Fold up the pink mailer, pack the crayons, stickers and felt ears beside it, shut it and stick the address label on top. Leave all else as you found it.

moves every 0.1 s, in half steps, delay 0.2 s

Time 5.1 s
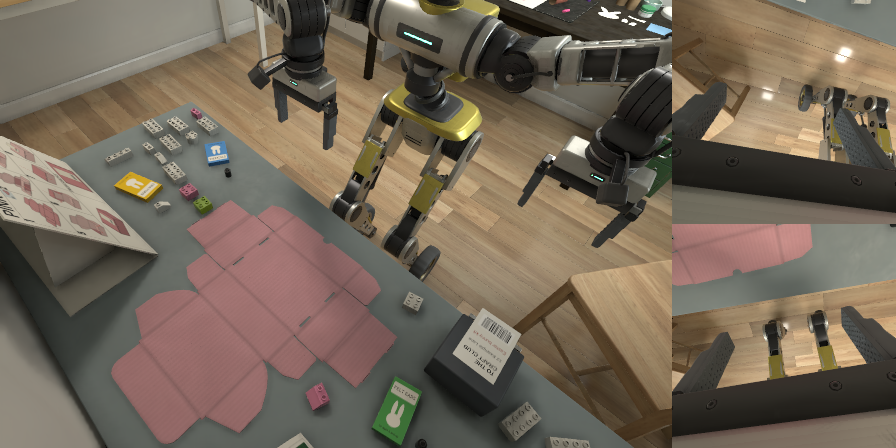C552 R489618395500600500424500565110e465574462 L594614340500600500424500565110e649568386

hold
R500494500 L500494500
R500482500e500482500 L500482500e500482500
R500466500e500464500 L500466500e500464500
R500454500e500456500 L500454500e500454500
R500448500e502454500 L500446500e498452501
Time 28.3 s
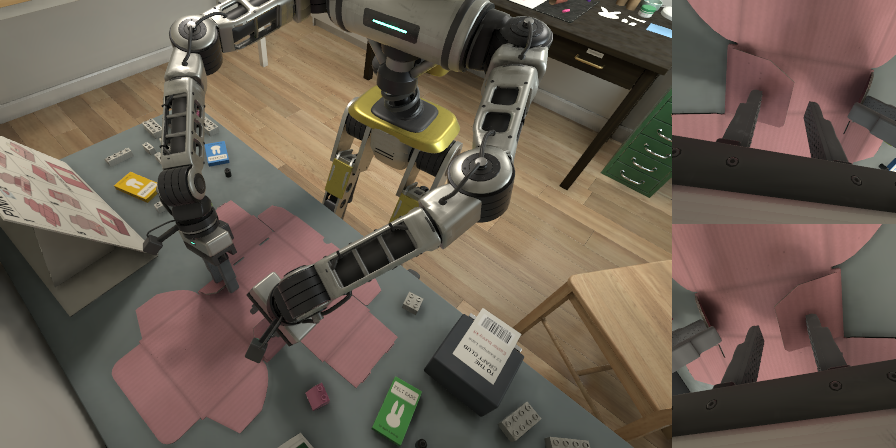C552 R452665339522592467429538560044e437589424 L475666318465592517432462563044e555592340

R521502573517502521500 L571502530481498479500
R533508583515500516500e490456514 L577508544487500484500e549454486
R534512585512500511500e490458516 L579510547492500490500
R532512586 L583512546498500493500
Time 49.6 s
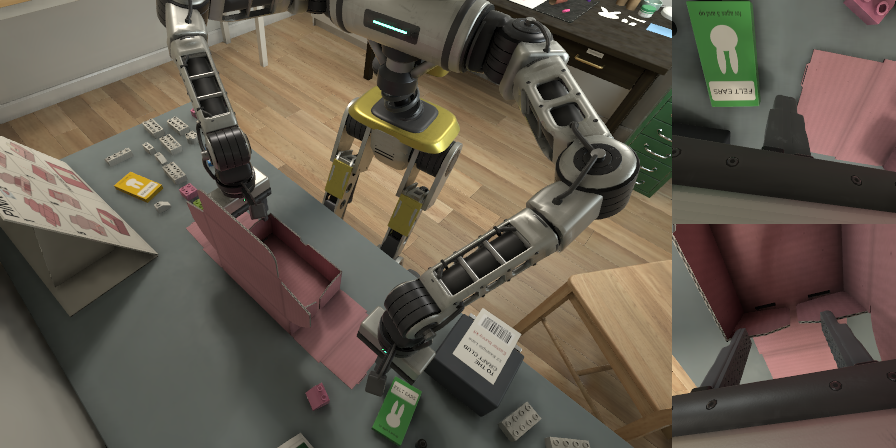C552 R461659366501600501432502427072e435573426 L527671299496600496427500568000e585585334

L492506506
L490502508
hold
L495500503501500502500
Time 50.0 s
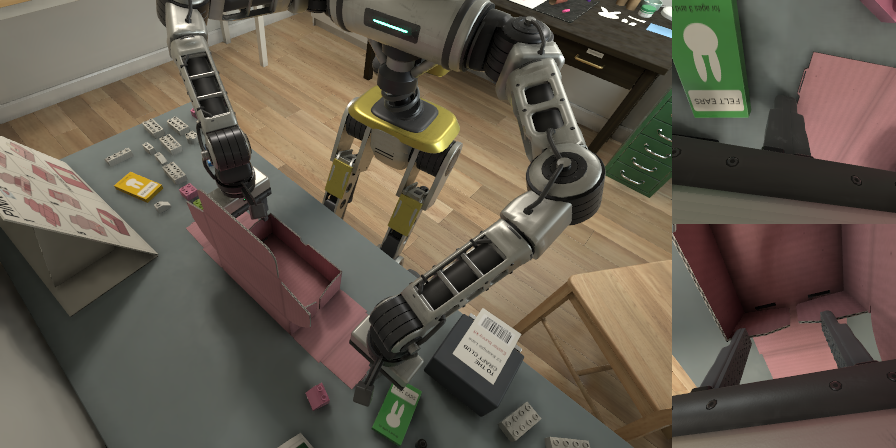C552 R461659366501600501432502427072e435573426 L526676299500600500427500568000e579587334

L495492503510500511500
L495484503517500521500
L495476505522500528500
L492472506521500532500
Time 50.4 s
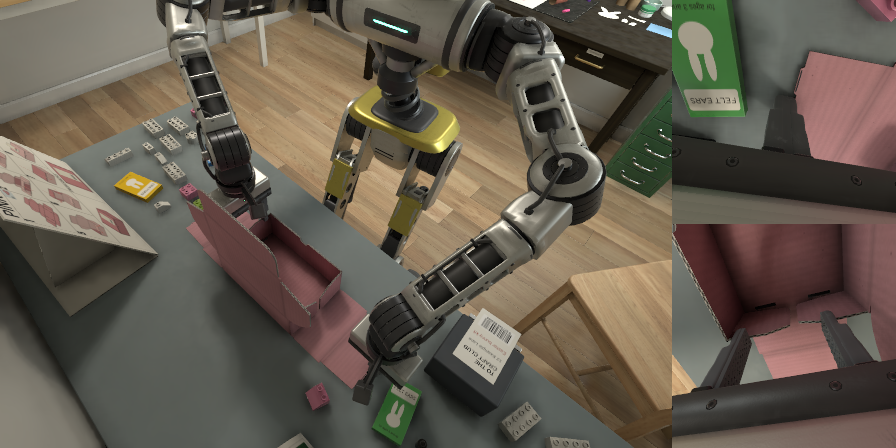C552 R461659366501600501432502427072e435573426 L525675300498600502427497568000e580588334

L490468508518500534500
L485466511518500535500
L479466517520500536500
L477466519519500532500
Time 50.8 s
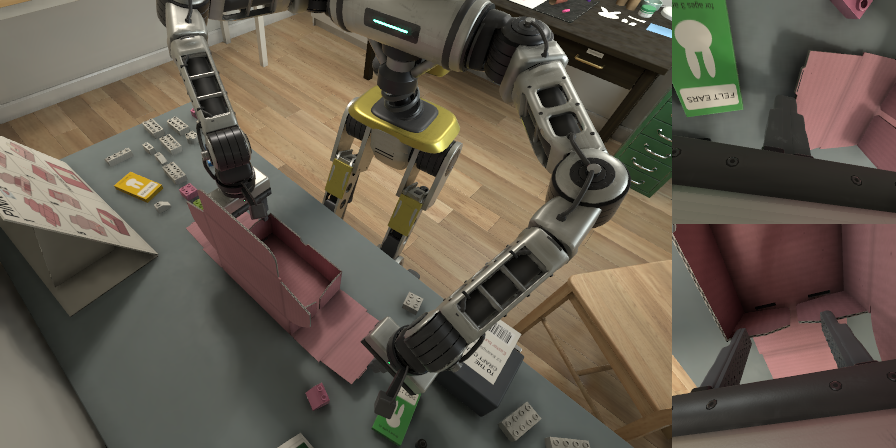C552 R461659366501600501432502427072e435573426 L525669301476596517430471565000e589590335

L484480515512502519500
L489498510504502509500
L484524515503500505500e497508503
L478540521503500505500e487514501
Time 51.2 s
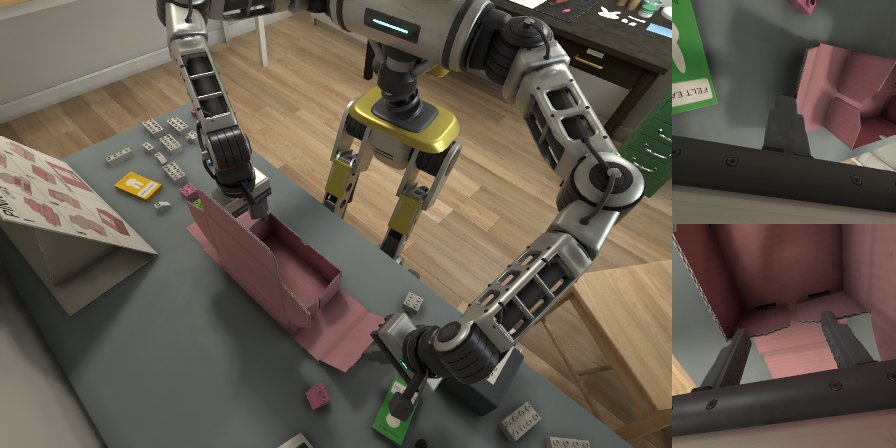C552 R461659366501600501432502427072e435573426 L522663303457586527439450561000e594592336

L481534520501500504500
L490510508500500502512
L490476508497498503500
L482452516495498505500
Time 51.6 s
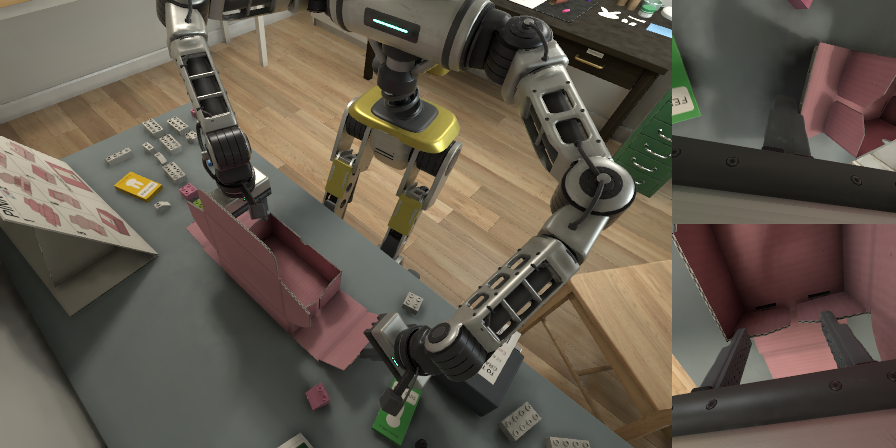C552 R461659366501600501432502427071e435573426 L519668306454584528440447560000e593594336

L476446523
L466450527497500503517
L458460535
L452472542500500502516
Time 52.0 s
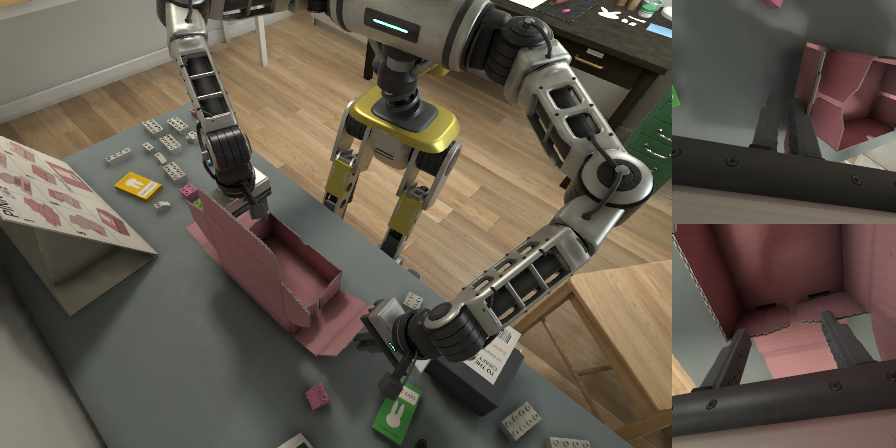C552 R461659366501600501432502426072e435573426 L516660309452584524440448561011e597590336

L452484544
L449494545500500500510e473488493
L447504546
L449512547
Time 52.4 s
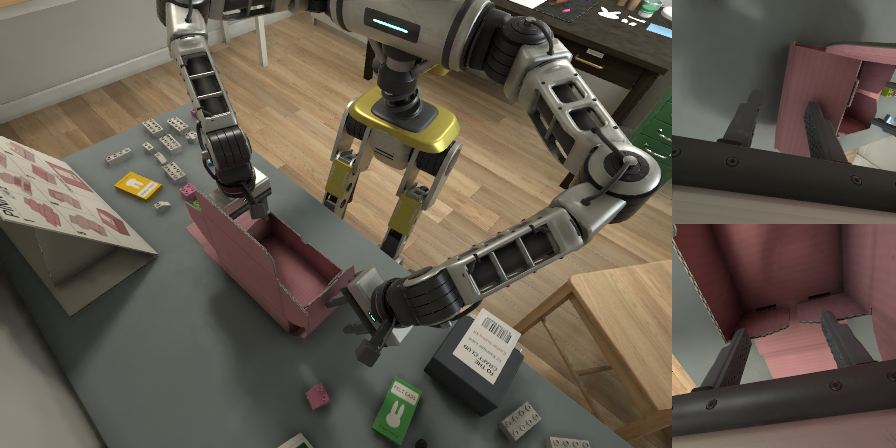C552 R461659366501600501432502426071e435573426 L506653317450583524441447561044e596587335

L455522540
L465530532
L479520519
hold
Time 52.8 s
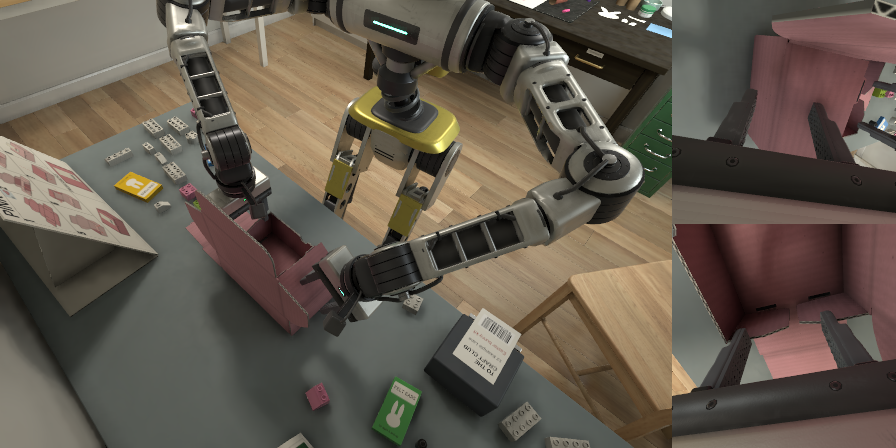C552 R461659366501600501432502426071e435573426 L496655327450584523441448561053e589587334

L498502500
L498502500
hold
hold
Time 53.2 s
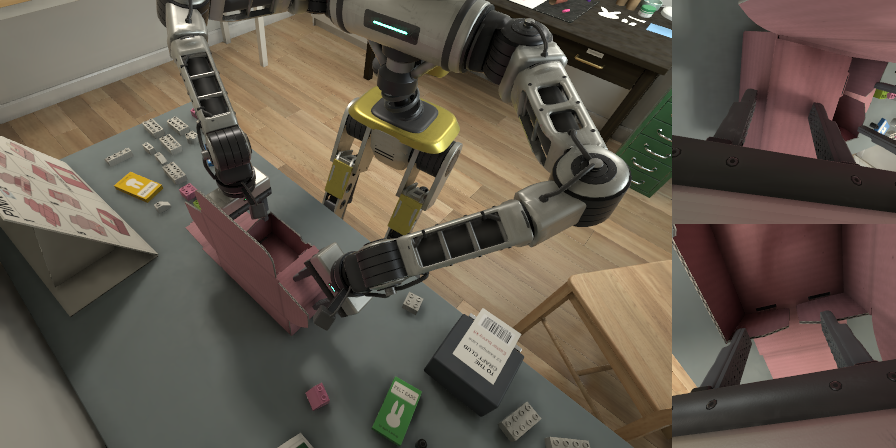C552 R461659366501600501432502427071e435573426 L493657330450583524441447561054e586588334

L497510503487496495503
L498516508472494489500
L496514507466494487500e474454497
L497514505466492489500e468456498
L498518501466492489500e461468500
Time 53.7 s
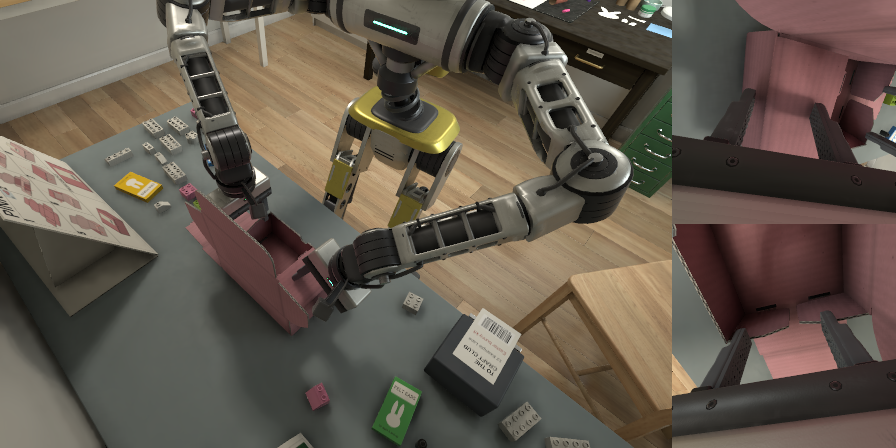C552 R461659366501600501432502427071e435573426 L493658330452586517439453564057e585584334

L498522500466492487500e458482502
L499522498466492489500e456494503
L499524496467492492497
L500528494470492495500
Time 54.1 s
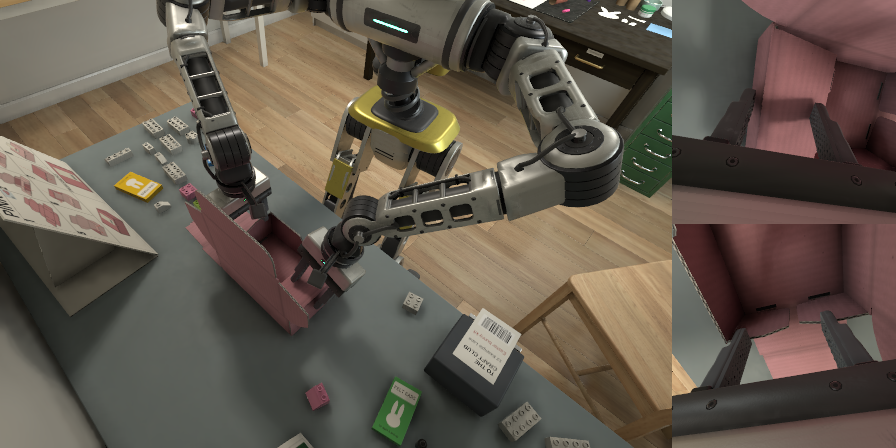C552 R461659366501600501432502427071e435573426 L493662332461591488431480570057e577577334

L502532492474494497495
L504530493481496501500
L504528493491498504496
L506518491495500503500
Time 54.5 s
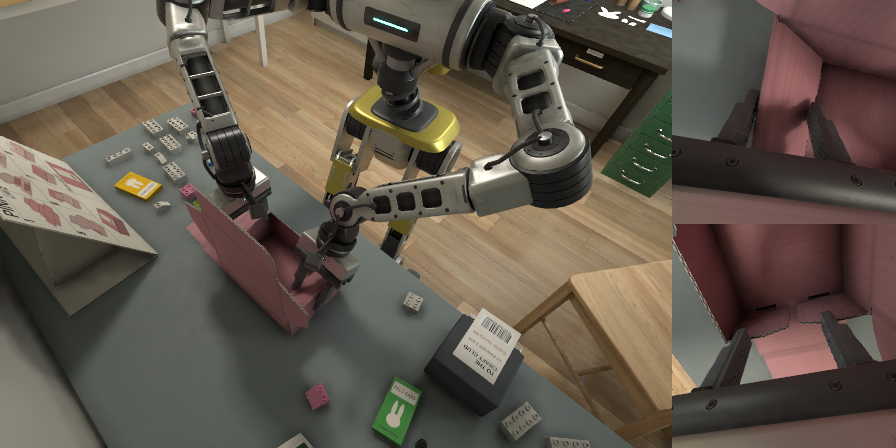C552 R461659366501600501432502427071e435573426 L493667331465587466427498569050e570580335

L509506488498500500487
L511500488
L511496488500500500490
L511496488500500500487e509490498
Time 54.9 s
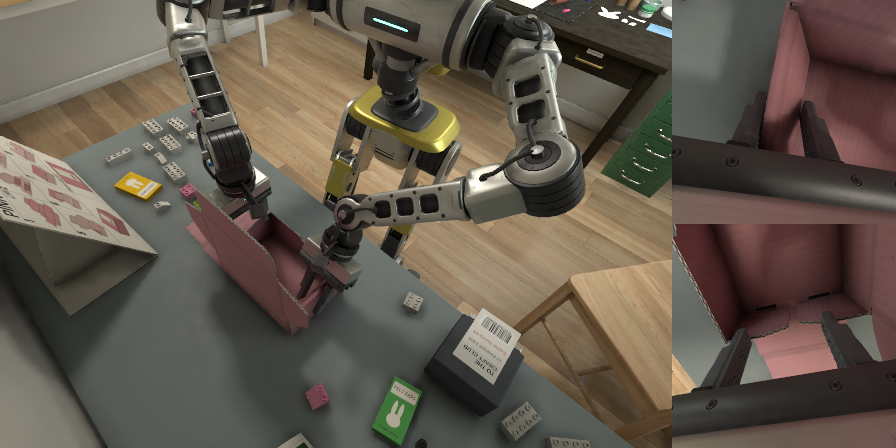C552 R461659366501600501432502427071e435573426 L494671330464585461427500568034e571584335

L512496486
hold
L505498489499498498490
L504500491499500498490
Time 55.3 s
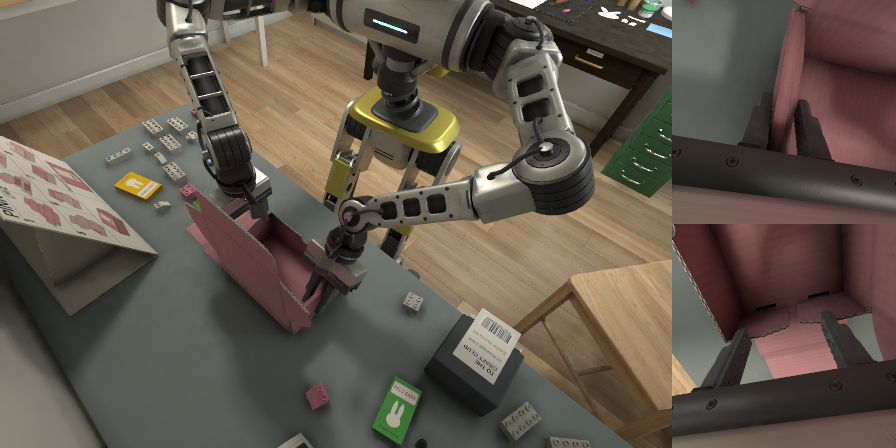C552 R461659366502600501432502427071e435573426 L496670328463585462427499569023e573582334

L502500492498500500491
L501500494
hold
hold
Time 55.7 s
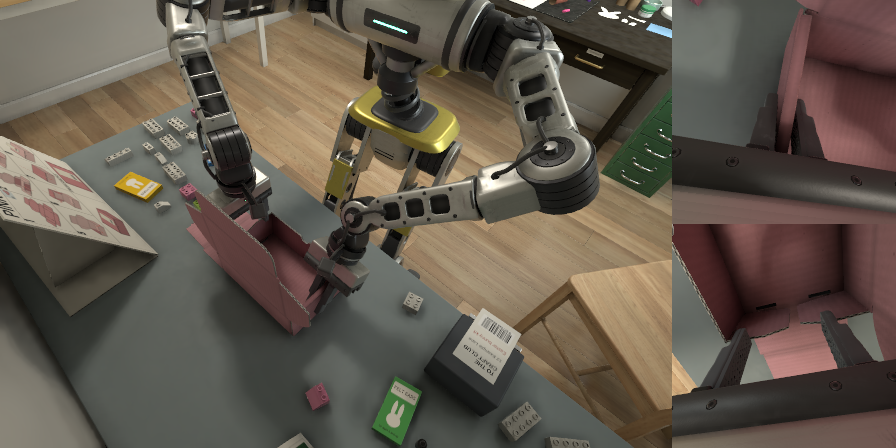C552 R461659366502600501432502427071e435573426 L497670328463585462427499568013e574582334

L499500498499500498494
L499500498499500498494
L498500500500502500495
L498502500500502500495
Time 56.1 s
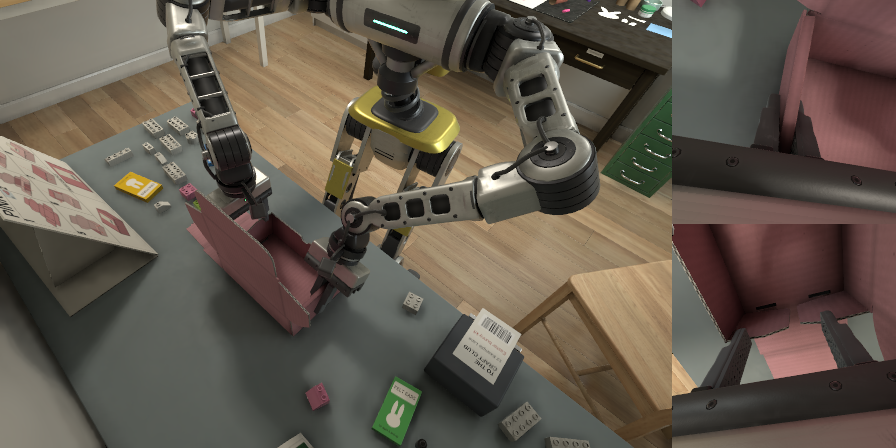C552 R461659366502600501432502427071e435573426 L497670327464585461427500568010e574582334

L498500500500502500495
hold
L498500500
hold
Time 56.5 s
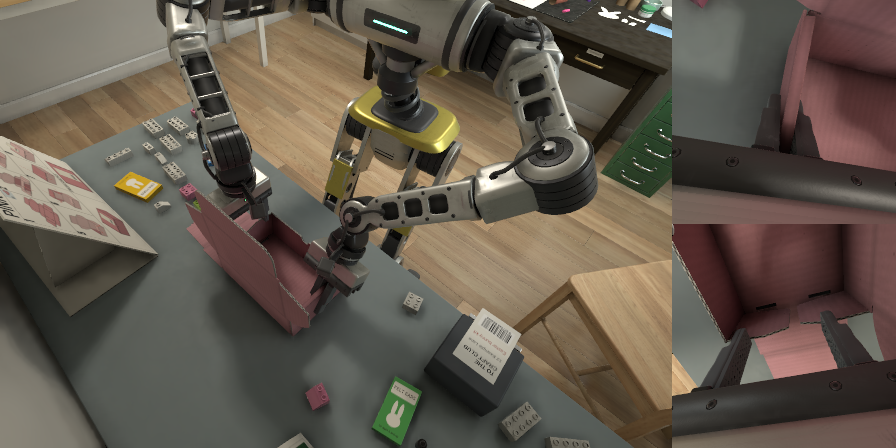C552 R461659366502600501432502427071e435573426 L497670327465585461427501568009e573582334

hold
L498500500501500502508
L498502500
L498514500
L498526500502502500508
L500530502
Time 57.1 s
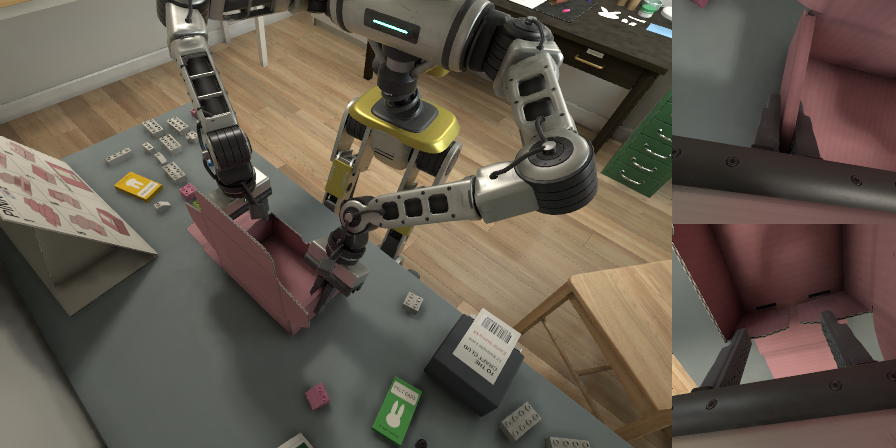C552 R461659366502600501432502427071e435573426 L497670327464585461426501568009e574582334

L500534502500502500508
L500536502
L500540502
hold
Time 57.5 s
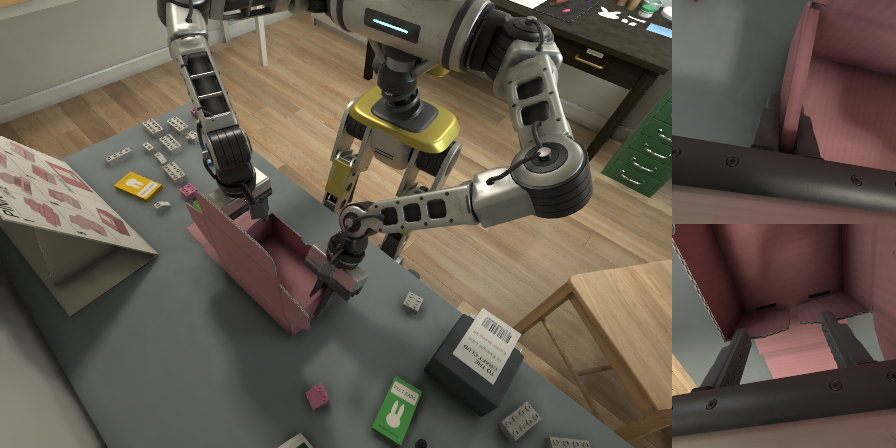C552 R461659366502600500432502427072e435573426 L496672327464585461427500568010e573585334

L500538502
L500536502500502502500
hold
hold
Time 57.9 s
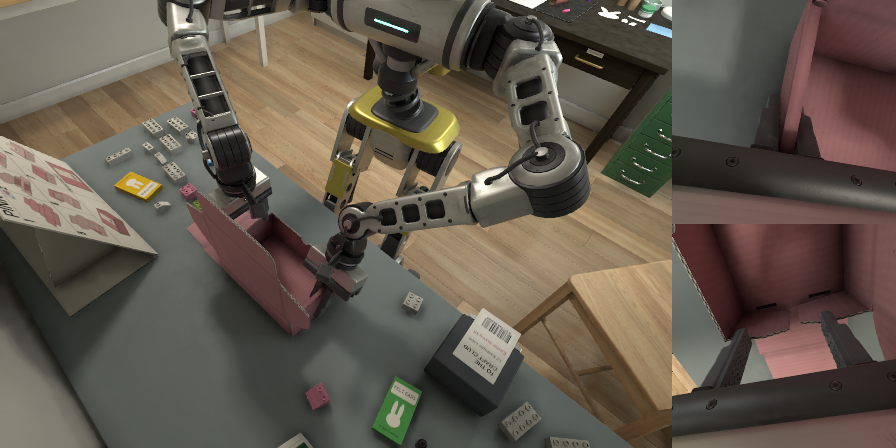C552 R461659366502600500432502427071e435574426 L497673327465585461427501568010e573585335

R497494503 L498516500499502504492e496504501
R497474503502502500490 L500500500e504494499
R489468501500514502500 L498496500e506502500
R482478508498526501490
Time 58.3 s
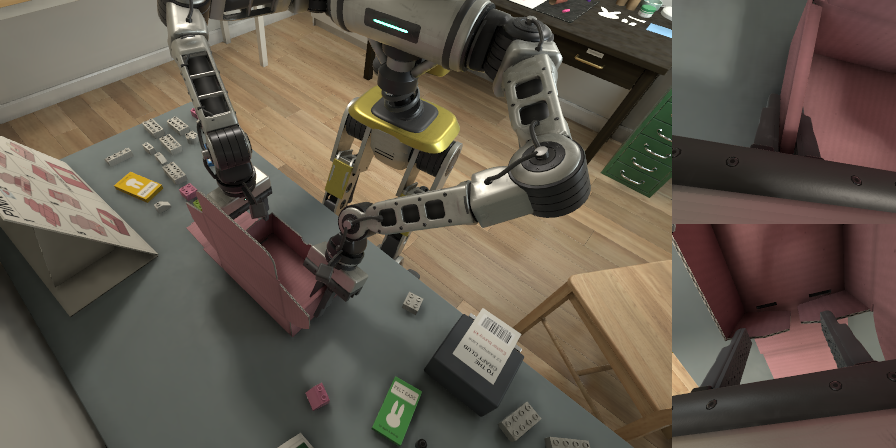C552 R461659367502600501432502427071e435573426 L497673327465586462427500568010e572584335

R479490509500534502500 L503498497498500500504
R480494505500536502489 L505500495
R483492504500534502500e496488509 L510502492
R484492506500534500490e496486509 L510502492e517508498
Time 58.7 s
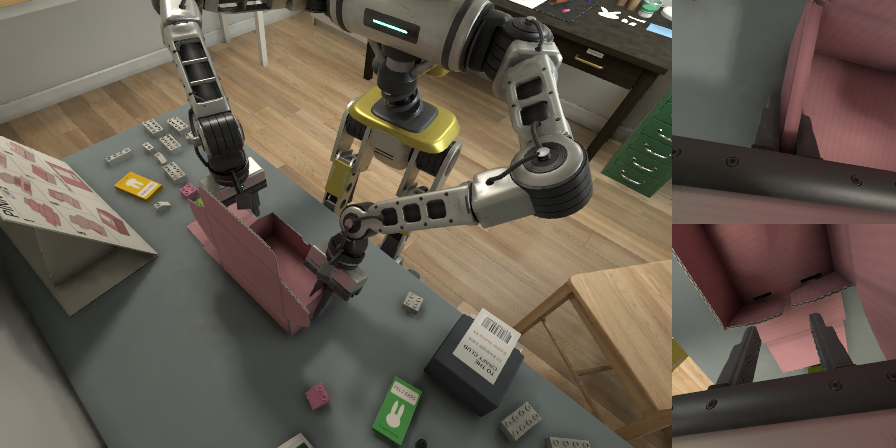C552 R458654368501600501420501440051e433570429 L496673327463585461427500569009e573584334

R482496508500534500500 L508500494500500500500
R482498508498534501496 L506500493
R482498508498534501500 L506500493
R485498509498534501495 L508500494
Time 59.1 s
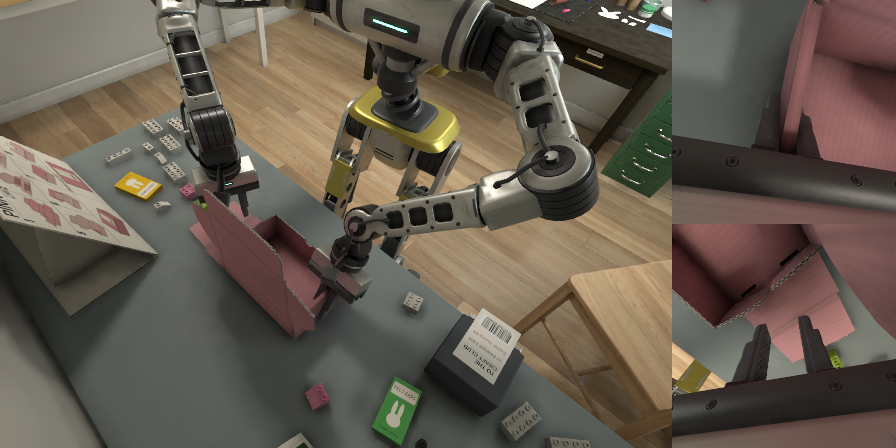C552 R454652370500600500407501463030e432567431 L498673325464585462427500568009e576585334

R485502511496534501500 L508500494
R485502511496534501496e492492516 L508500492
R484502513496534501500e495488513 L506500491
R483502512495534503496 L508500494
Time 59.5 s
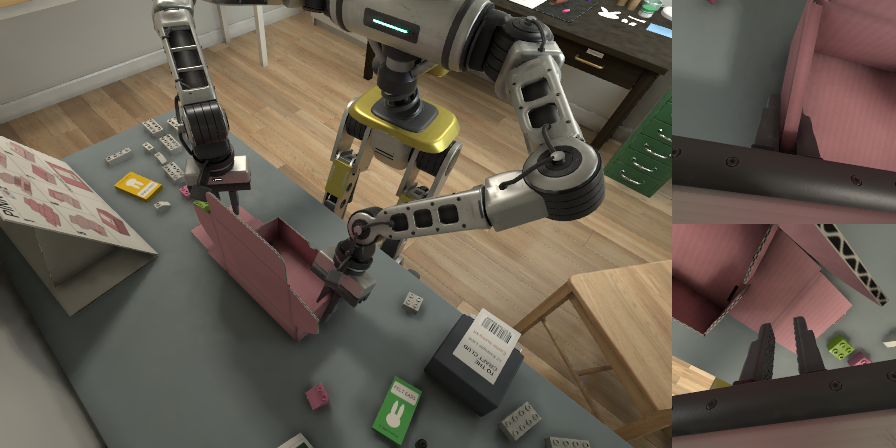C552 R450652372499600498401499488021e430566435 L500673324464585461427500568009e578584334

R483504512495534503500 L508500494
R484506515496534501496 L506502493
R484506513496534501500e489506518 L506502491
R485506511496534501500e490508516 L508500494
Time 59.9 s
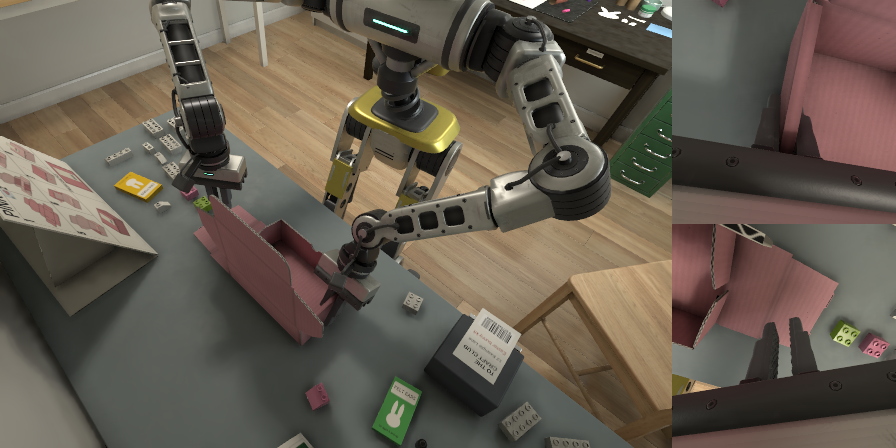C552 R447652374496600495401497515013e428564438 L502673322464585461427500568009e580584334

R487508511496534501500e490512516 L508500494
R484510513495534503492e487520519 L508502494
R474520522493534502500e484518529 L505510495e508512502
R465530532491532502500e482516537 L500516498
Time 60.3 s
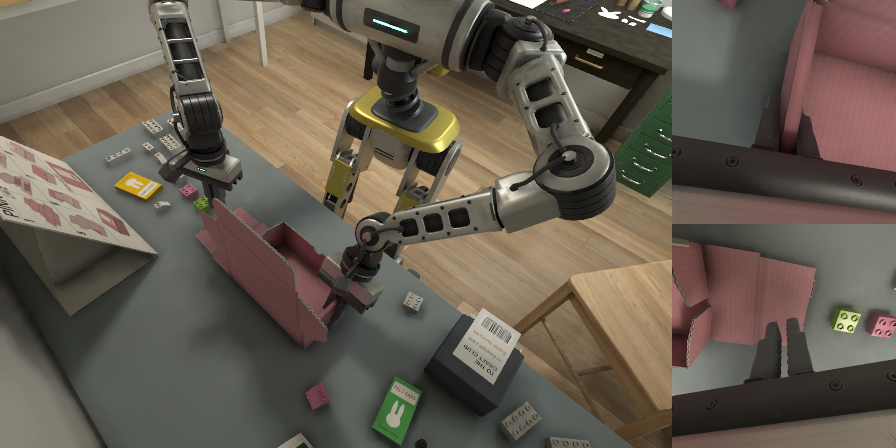C552 R443654377494600493408498540008e426566442 L503673321464585461427500568009e581584334

R463538534491532502500e481530541 L500518500
R468538529491532502500e481538541
R480524515493520502500e490522524
hold
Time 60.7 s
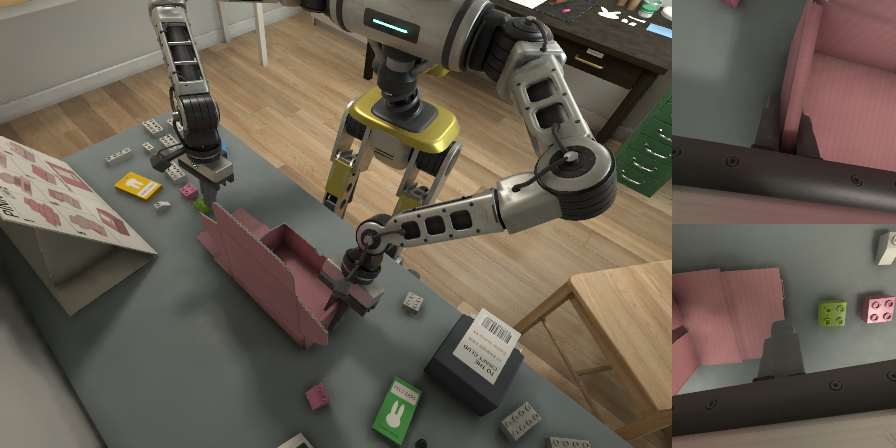C552 R437660383490599489421499562000e422571449 L504673320465586463427500569009e581584334

hold
hold
R499524496508500492500
R500548494516500485500
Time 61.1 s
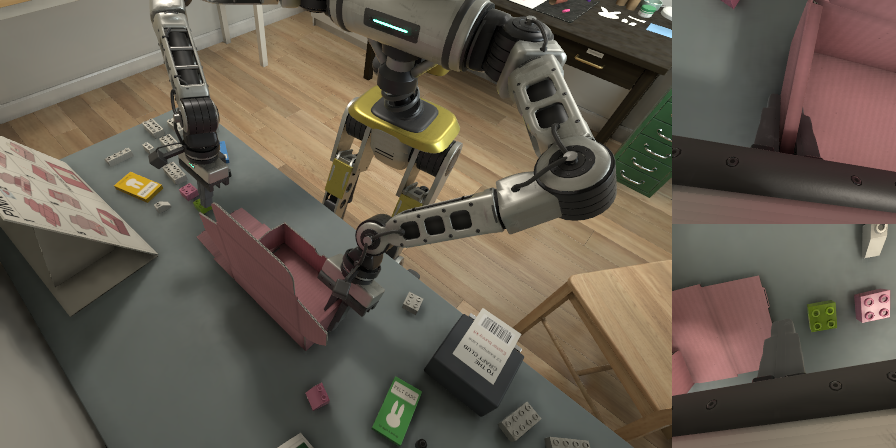C552 R434663385488598487427500569000e421574452 L504673320465586463427500569009e581584334

R500558492518500484500
R501554494516500485500
R503538495508500492500
R506518493
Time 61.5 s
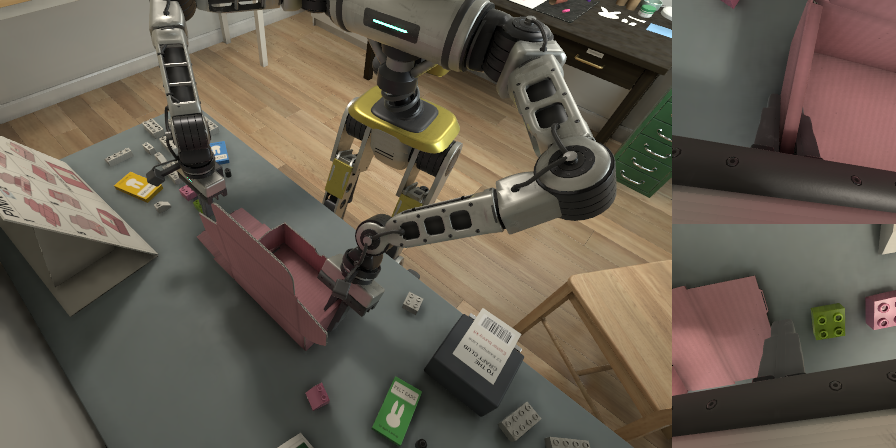C552 R434671384496600496427500569000e422579447 L504673320465586463427500569009e581584334

R508506492
R509502490
hold
R503498495499500498500
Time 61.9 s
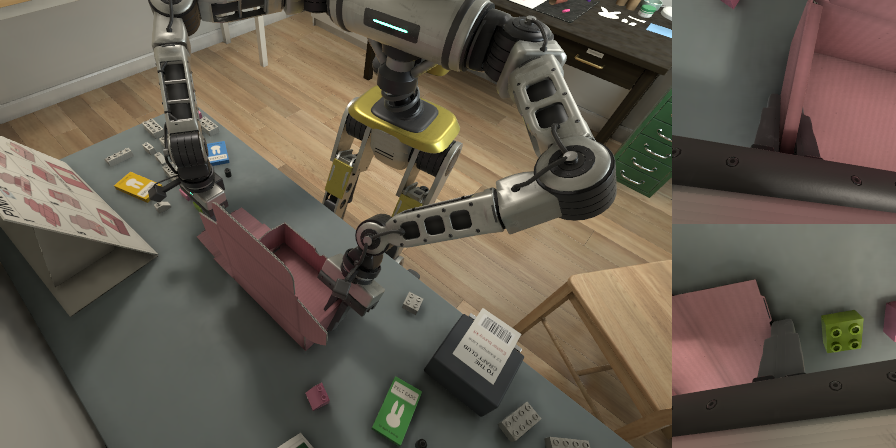C552 R435676383500600500427500569000e424583443 L504673320465586463427500569009e581584334

R505492497490500489500
R505484495480500481500
R505476495473500477500e479496557
R506470493469500478500
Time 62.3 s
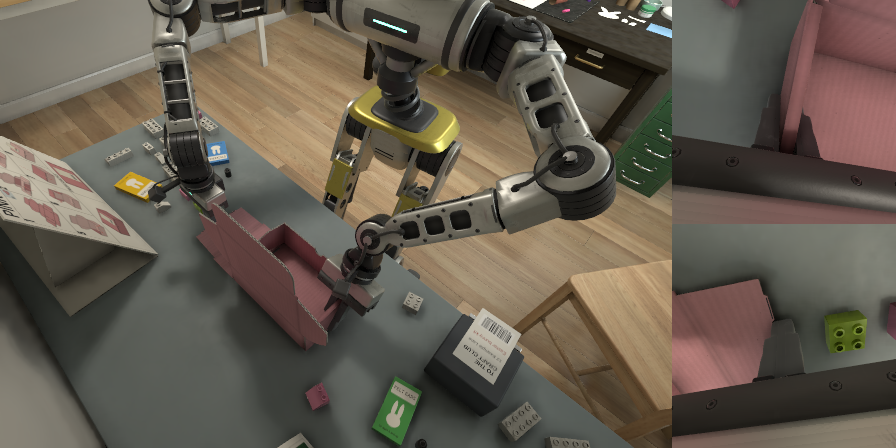C552 R436675383502600497428504569000e423583445 L504673320465586463427500568009e581584334

R509466490468500480500
R514466487468500480500
R519464482469500478500
R522466479470500480500
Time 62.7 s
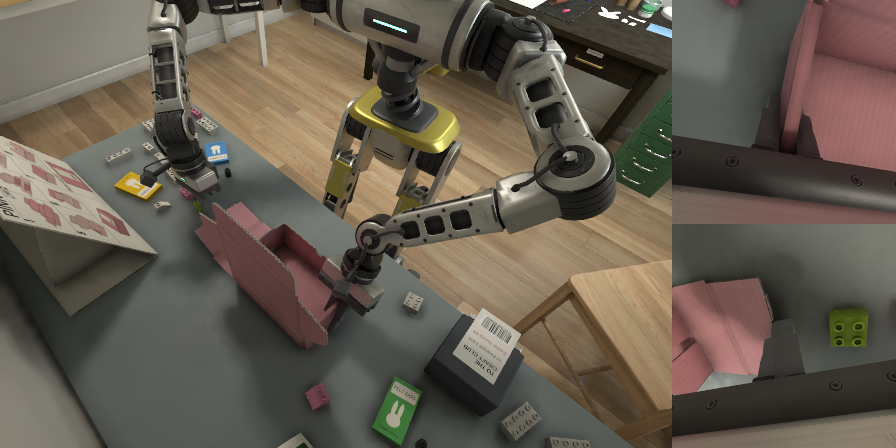C552 R436669382518595476430529565000e419583458 L504673320465586462427500568009e581584334

R517480484481500487500
R511498490491500494500
R516522487494500499500
R521538481
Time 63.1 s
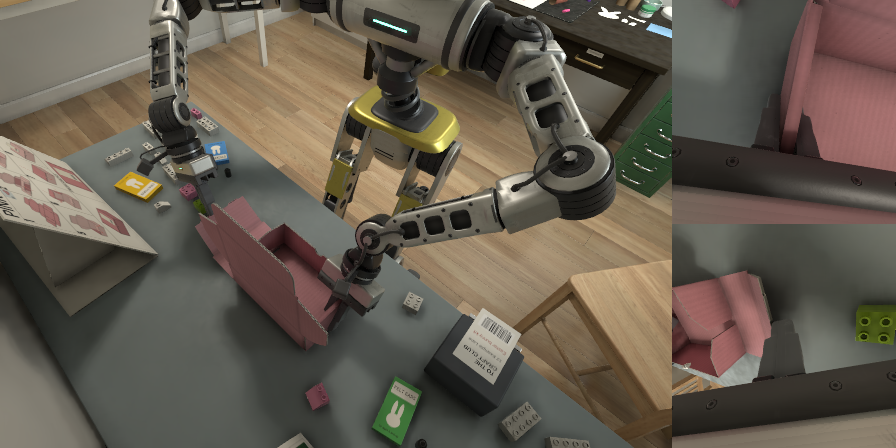C552 R439663379529586458436550558000e418586467 L504673320465586463427500568009e581584334

R517532484498498500500
R508508492498498500512
R511476490496500501500
R518454484495502505500e497466495
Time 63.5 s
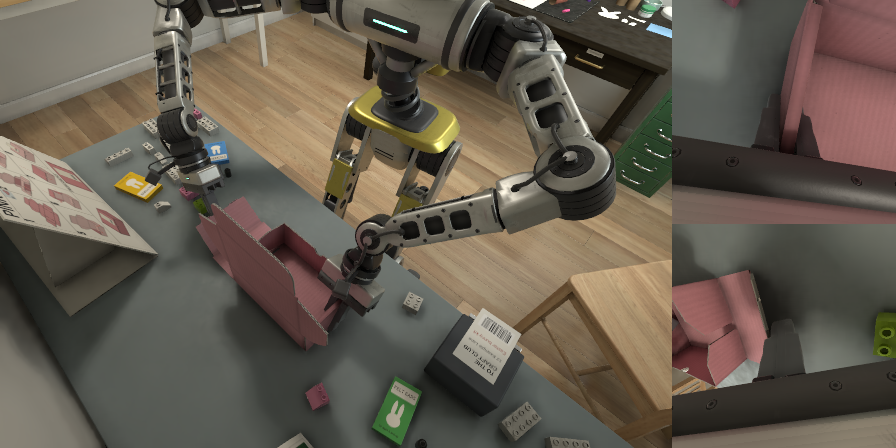C552 R442668376530585456436552556000e419589464 L504673320465586463427500568009e581584334

R525448475497502505500e499466489
R531450469497502503517e501474480
R539460460e504482468 L500516500
R544472457498500501516e506484458
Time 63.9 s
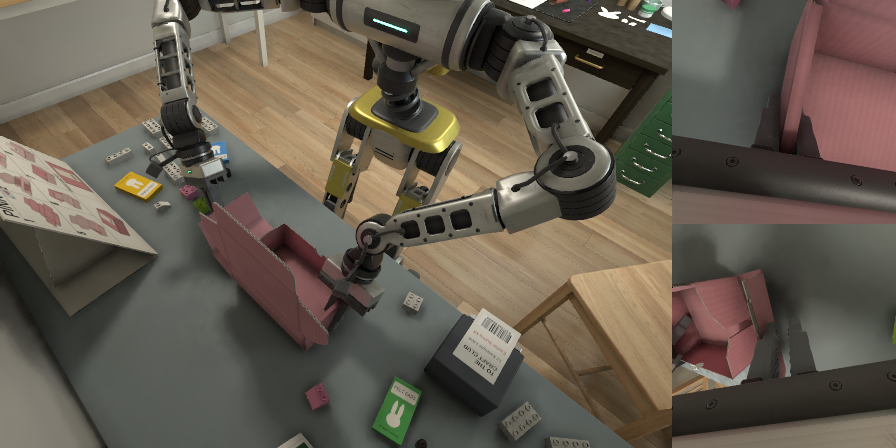C552 R445660374528584453435552555011e418584464 L504673320465586462427500568009e581584334

R547482454
R549492453500500500510
R550504449
R550512451
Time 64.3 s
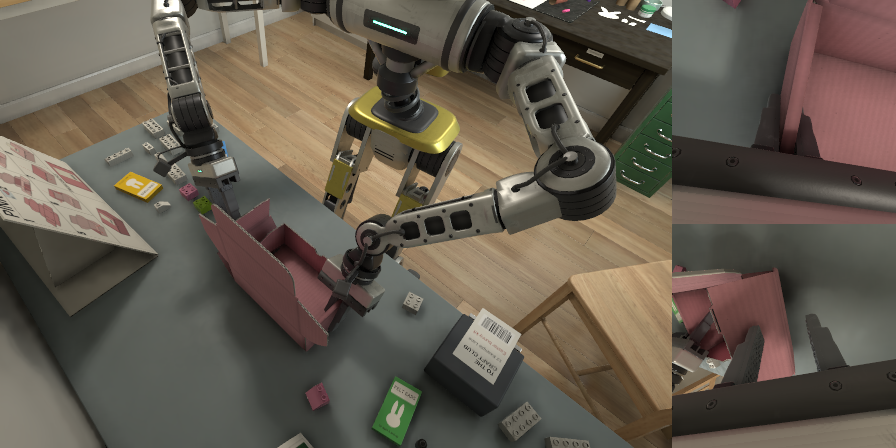C552 R454653365527583451435553555044e420581455 L504673320465586463427500568009e581584334

R544522457
R536530466e522510452
R522520479
hold
